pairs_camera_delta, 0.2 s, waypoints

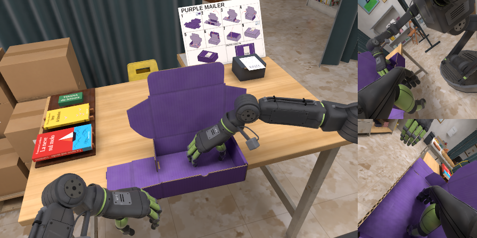R 92 133 834, 3 69 73, -98 16 -12, 71, tips 14 4 124, 19 89 125, 4 90 125, -13 89 122, -28 91 109. L -90 265 636, 14 74 66, -94 31 -14, 40, tips 15 -19 125, 21 -74 126, 4 -74 126, -13 -75 122, -28 -77 109. Base. Camera 1461, -6 -76 -64

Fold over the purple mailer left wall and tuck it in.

R: position x=+4 y=+14 z=+5 rotation rx=-0.7 ry=-1.9 rz=-2.3 grip=+1 thumb thumb_x=+1 thumb_y=+0 thumb_z=+0 index index_x=+2 index_y=+2 index_z=+0 middle middle_x=+0 middle_y=+0 middle_z=+0 ring ring_x=+0 ring_y=+0 ring_z=+0 little little_x=+0 little_y=+0 little_z=+0 | L: position x=+0 y=+0 z=+1 rotation rx=-0.2 ry=+0.0 rz=+0.0 grip=+1 thumb thumb_x=+0 thumb_y=+0 thumb_z=+0 index index_x=+0 index_y=-1 index_z=-1 ring ring_x=+0 ring_y=+0 ring_z=+0 little little_x=+0 little_y=+0 little_z=+0 | base forward=+0 left=+0 turn_left=+0.0
